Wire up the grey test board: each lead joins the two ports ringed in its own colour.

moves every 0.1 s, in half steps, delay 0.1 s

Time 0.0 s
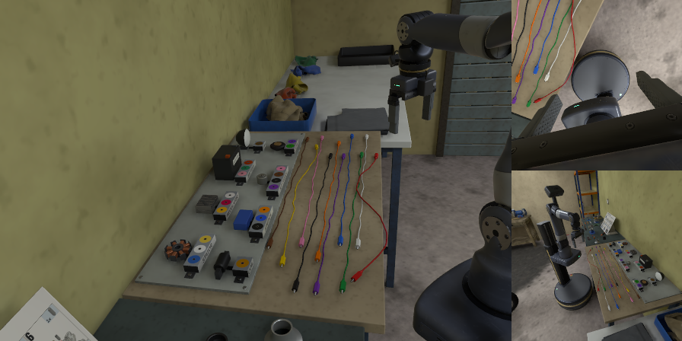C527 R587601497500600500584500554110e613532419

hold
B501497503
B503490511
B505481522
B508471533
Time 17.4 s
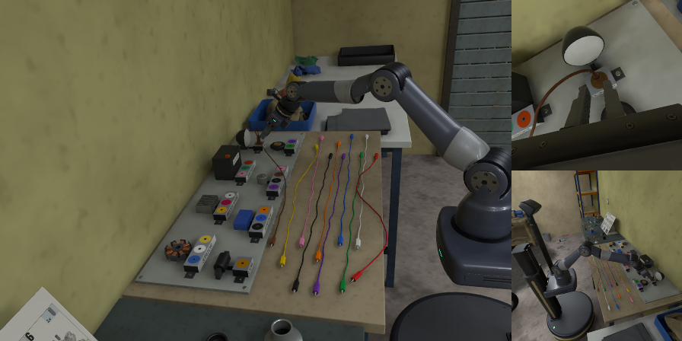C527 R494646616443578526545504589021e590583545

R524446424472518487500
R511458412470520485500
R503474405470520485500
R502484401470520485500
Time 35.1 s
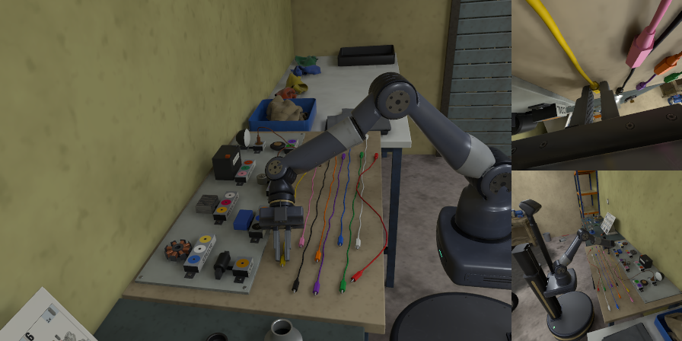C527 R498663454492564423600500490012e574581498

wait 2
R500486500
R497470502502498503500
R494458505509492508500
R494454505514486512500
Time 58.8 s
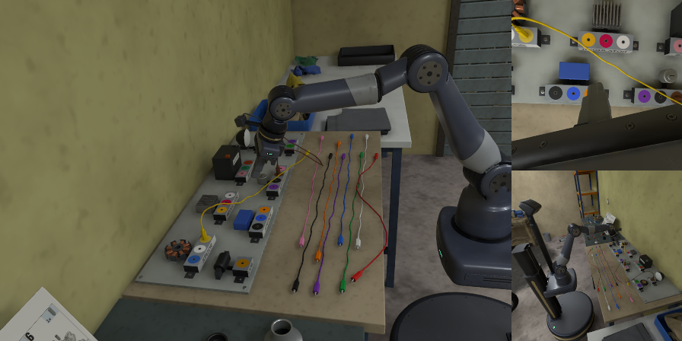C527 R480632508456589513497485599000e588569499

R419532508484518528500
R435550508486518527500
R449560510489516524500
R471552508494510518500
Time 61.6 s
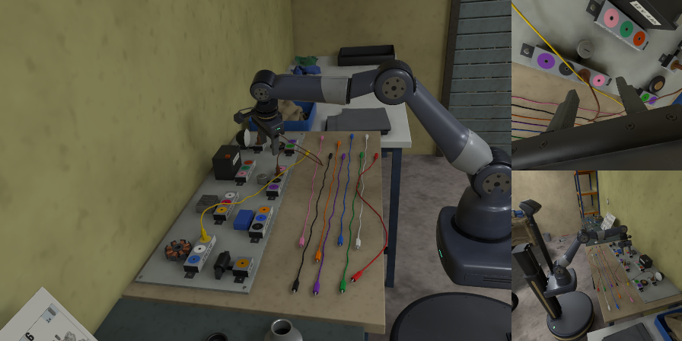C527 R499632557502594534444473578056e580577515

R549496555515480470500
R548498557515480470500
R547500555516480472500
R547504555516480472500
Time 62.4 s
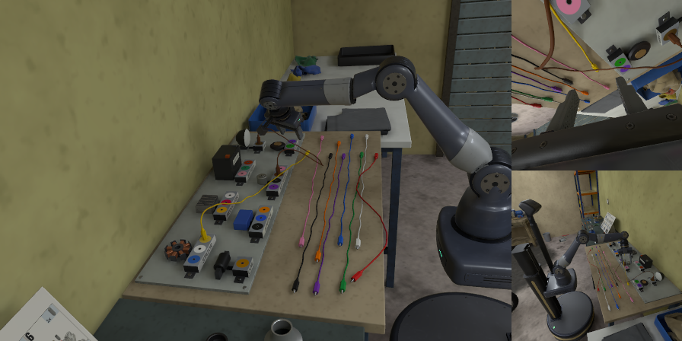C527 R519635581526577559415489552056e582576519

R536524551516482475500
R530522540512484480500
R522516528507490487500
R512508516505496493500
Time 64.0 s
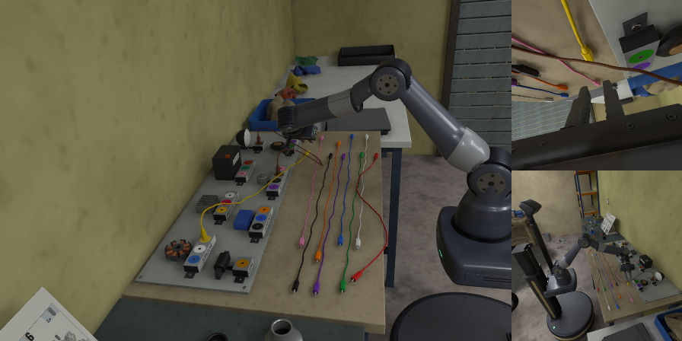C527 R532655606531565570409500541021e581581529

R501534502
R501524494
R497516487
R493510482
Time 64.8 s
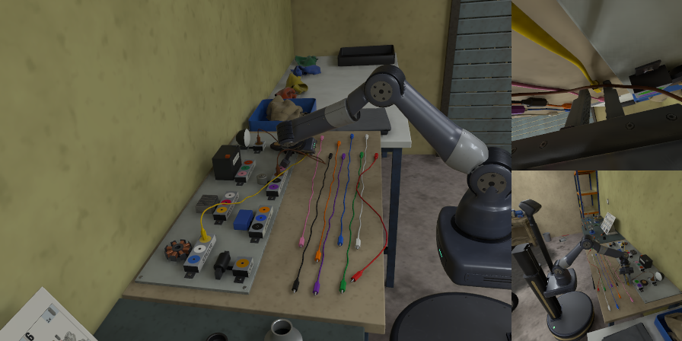C527 R531663603532564570409500542021e578584529

R503498500
hold
hold
R502498499500500500479
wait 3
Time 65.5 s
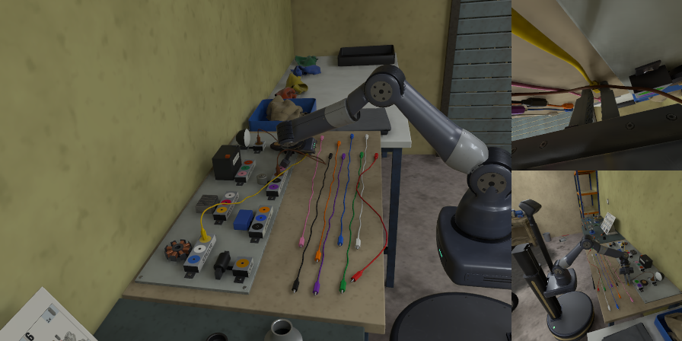C527 R531663603532564570409500542012e578584529

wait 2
R502484503
R504466505
R505452506
R505442506
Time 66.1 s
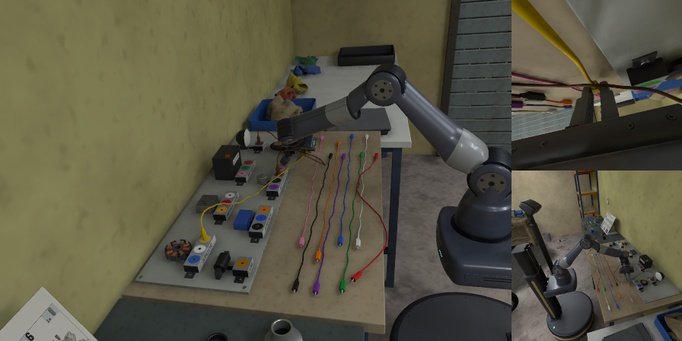C527 R531658603532564570409500542012e580582529

R506438508
R506438508
R505448506
R504458505
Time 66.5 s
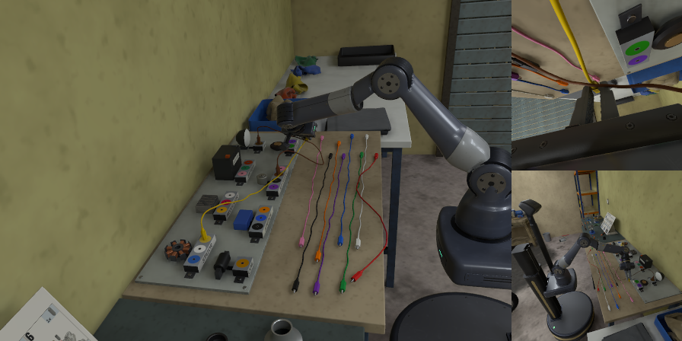C527 R532646605532565569409500542012e584578528

R502478503
hold
hold
hold
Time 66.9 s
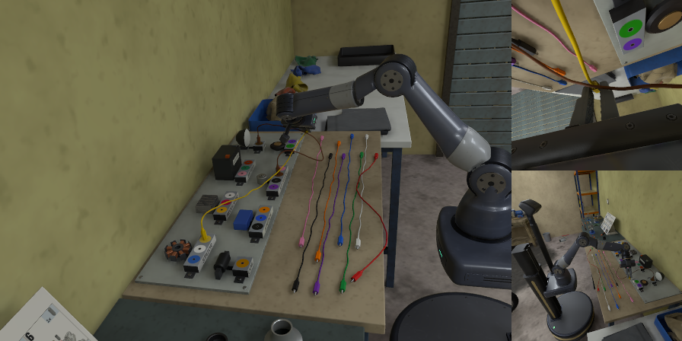C527 R532642605532565570409500542012e584578528

hold
hold
R502500499
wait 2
R502498499
hold
R500496497
R499492486500502500500
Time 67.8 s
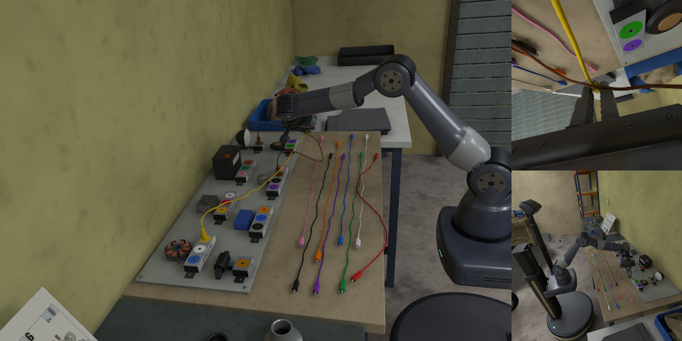C527 R532642605532565570409500542012e584578527

R495486471500502503500
R487480446495506509500
R484478426489512519500
R478482415488516523500
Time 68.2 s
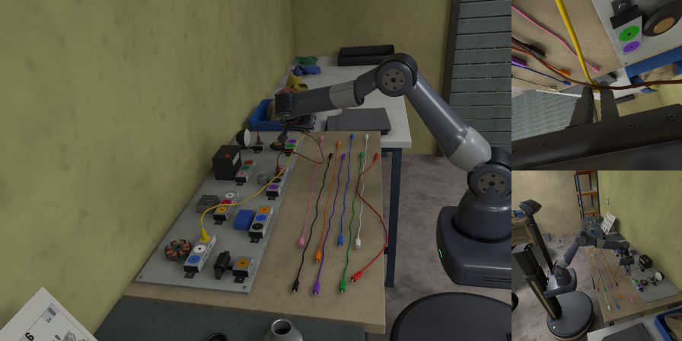C527 R530639597531568567411497545012e585575523

R479486409486520527500
R477490408484520528500
R477492408484520528500
R476492406484520528500
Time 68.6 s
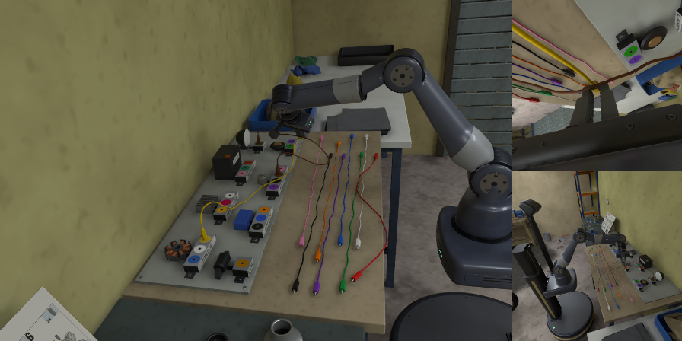C527 R524637577524580555420485558012e588571516

R479492409484520528500
R480490411484518528500
R479492407483518529500
R479492407484520528500
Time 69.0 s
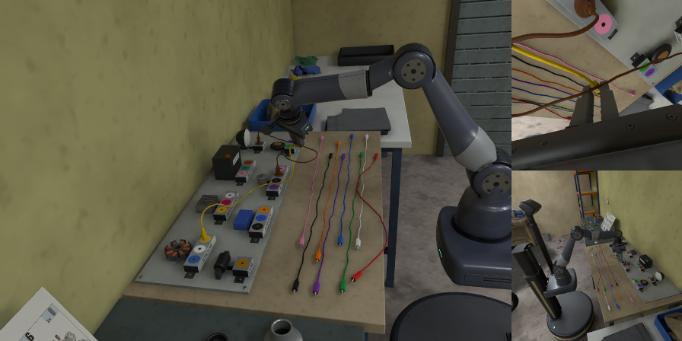C527 R519635557513589543433476571012e592566510

R479492409484520528500
R477492408484520528500
R480492411484518528500
R476492412485518530500
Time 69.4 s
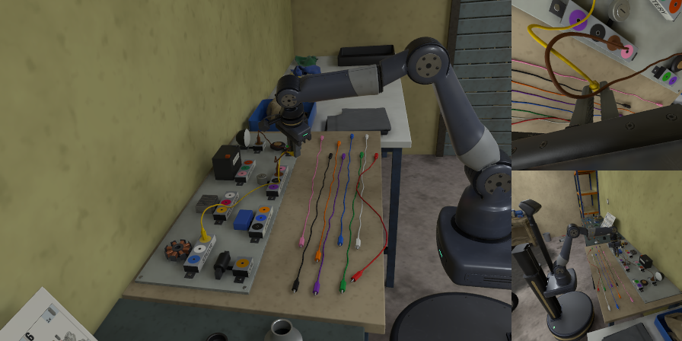C527 R515634539501595532448473581012e596563506

R468492413485520530500
R459494420484518528500
R448494426484518528500
R438494439484518528500
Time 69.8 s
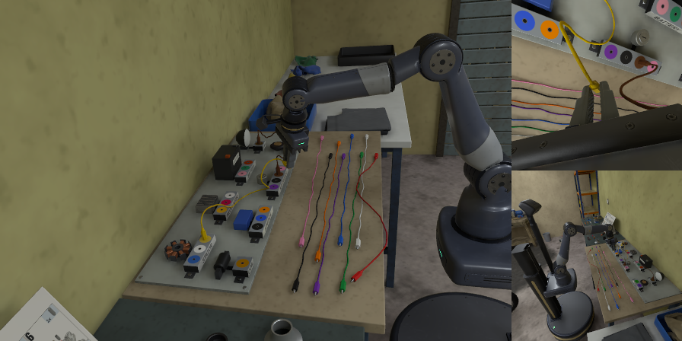C527 R506632518482596522469474591012e599561500

R428496448484520528500
R420498467484518528500
R412496483485518530500
R408498497485518530500
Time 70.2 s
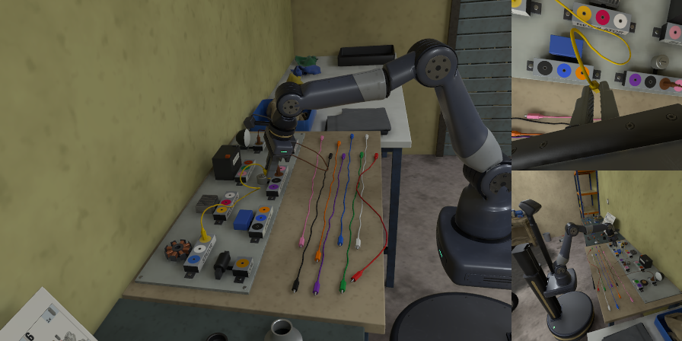C527 R490632508465593514487480597012e592565499

R408504504485518530500
R412518509485520530500
R419532508485520530500
R432550508487518528500
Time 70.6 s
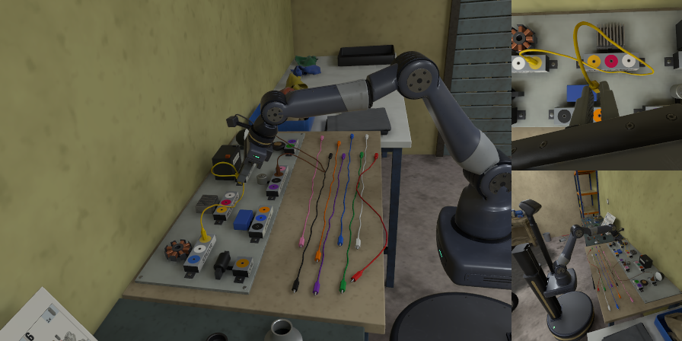C527 R470635508448585511505491599012e583573499

R449558510489516524500
R469554509493510516500
R485538507498504510500
R498518504499502506500
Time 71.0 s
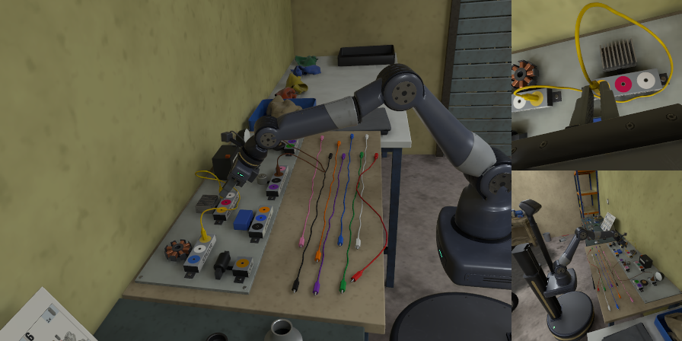C527 R460646509437577510516500599012e578577500

hold
hold
R501498502
hold
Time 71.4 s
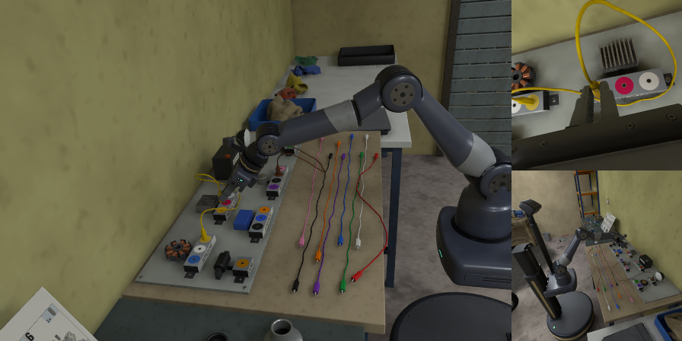C527 R459648509436576511516500599012e578577500

hold
hold
R500508503
R498518504
R498520504
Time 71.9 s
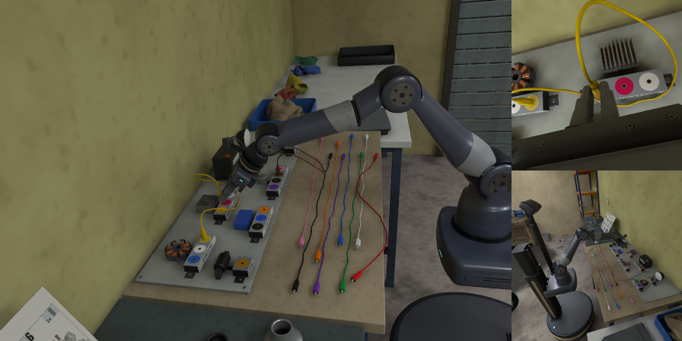C527 R459648510436576511516500599012e577578500

R500514503
R501510502
R503508500
R500508500
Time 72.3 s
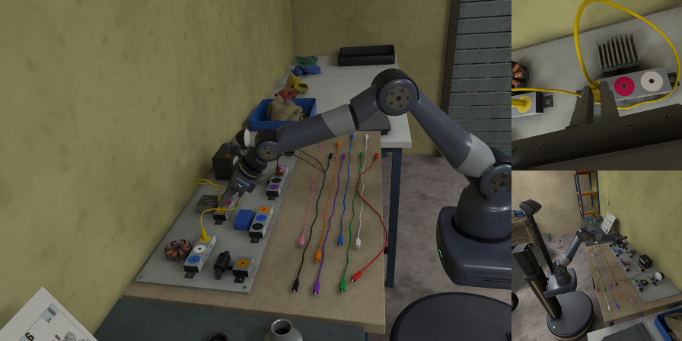C527 R458653510436576511516500599012e576580500

R496508501
R498510501
R501516502
R503522500
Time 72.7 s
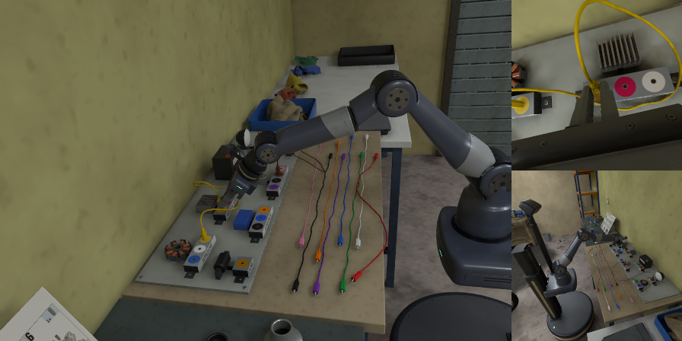C527 R458654510435576511516500599012e575580500

R503522500499500498500
R504528502
R504532502
R504526502
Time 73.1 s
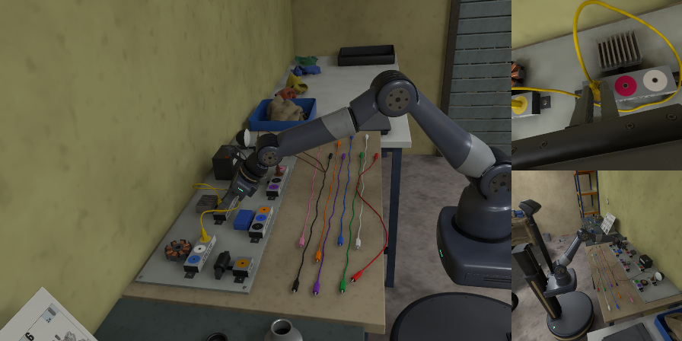C527 R458655510434574510516501599012e575580501

hold
hold
R504510502
R503498500
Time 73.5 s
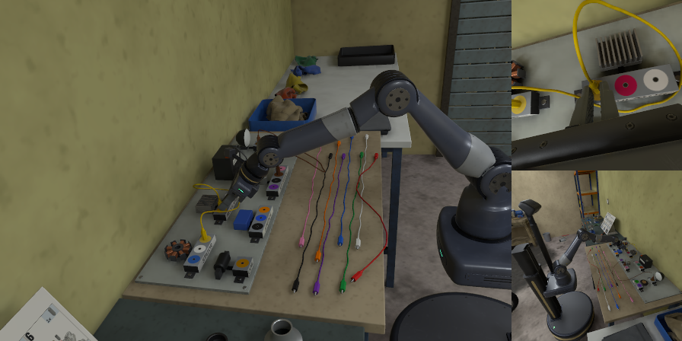C527 R458655510434574510516501599012e575580501

R503494500
hold
hold
R503494500500500500510
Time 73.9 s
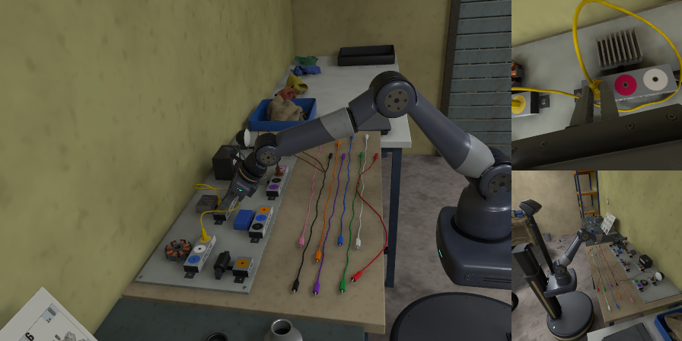C527 R458655510436576510516500599012e575581501

R503494500500500500509
hold
hold
R507494502
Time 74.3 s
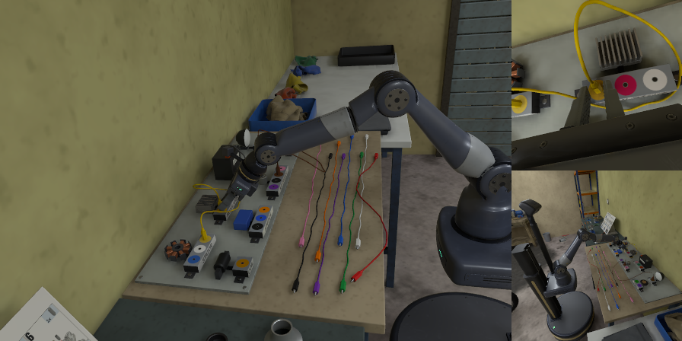C527 R458655510436576510516500599021e575580500

R516484500
R523472497497502500500
R529468495492506496500
R531466493488510492500
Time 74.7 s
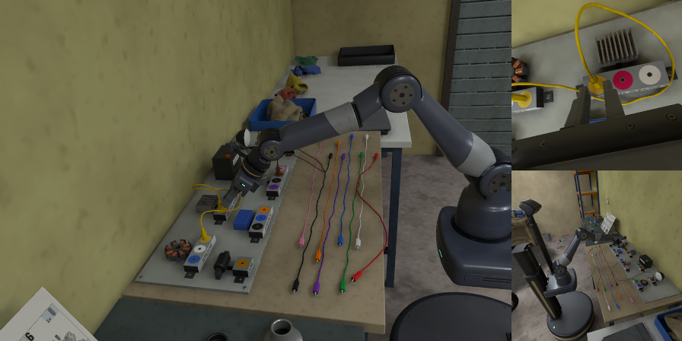C527 R462650509437577510518503598021e579576500

R535466492482516487500
R534466491476520483500
R534466491473522483500
R535468490473522483500
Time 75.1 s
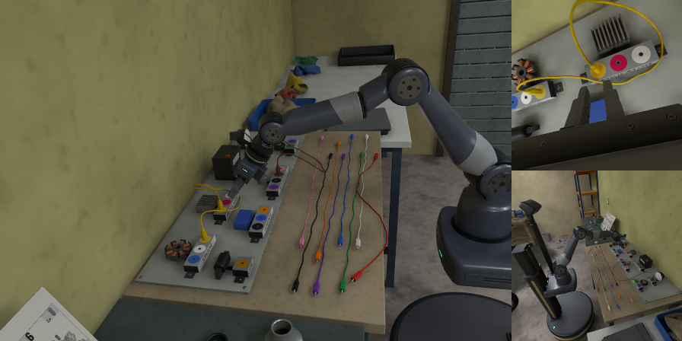C527 R469643507447585504533516593021e582573501

R536470487473522483500
R537472486475522482500
R537476486475522482500
R539480484473522483500
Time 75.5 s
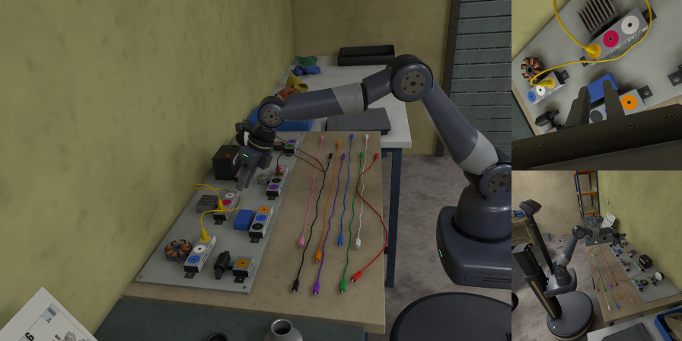C527 R477637504459591495550527582021e584571501

R540484483473522483500
R543490483475522482500
R543496483475522482500
R542498482473522483500
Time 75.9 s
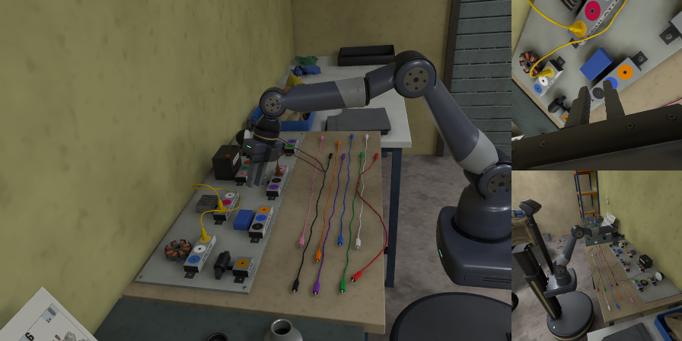C527 R486635500470594483567533566021e587569503

R540500483473520483500
R543502483473520483500
R540504483473522483500
R540506483475522482500
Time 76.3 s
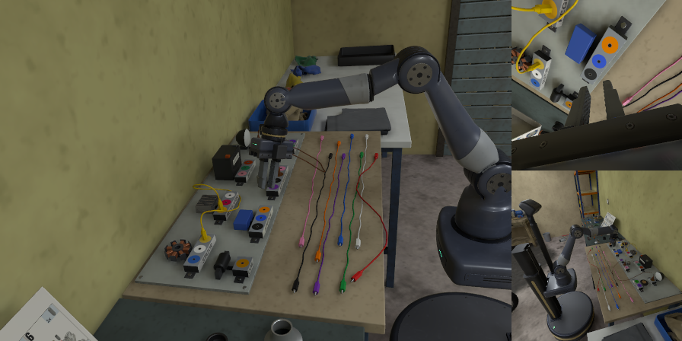C527 R494636496478592469581535547021e590567504

R539508484475522482500
R540510483473522483500
R537514483475522484500
R535518482475522482500
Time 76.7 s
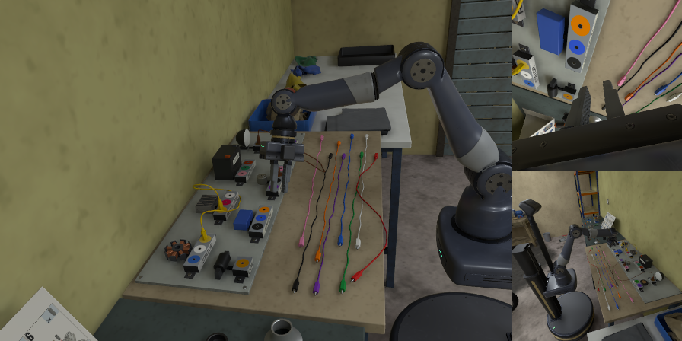C527 R502639492484588455592530526021e592566506

R532520482475522482500
R529522482475520484500
R526524482475520484500
R523526481473522483500
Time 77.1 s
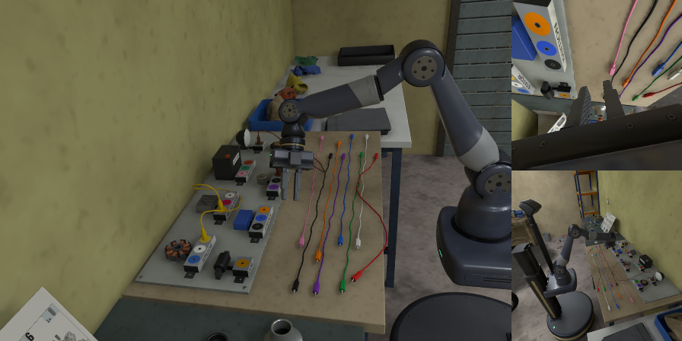C527 R508643489486581443597522508021e593565507

R521530481473522483500
R519532482475522482500
R516534482475522482500
R515532483478518485500
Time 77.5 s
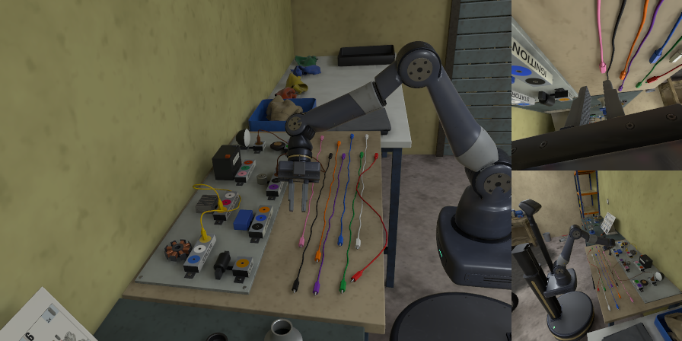C527 R512651484486569429599506486021e591567510

R512528486484512490500
R510520490491508495500
hold
R503500500
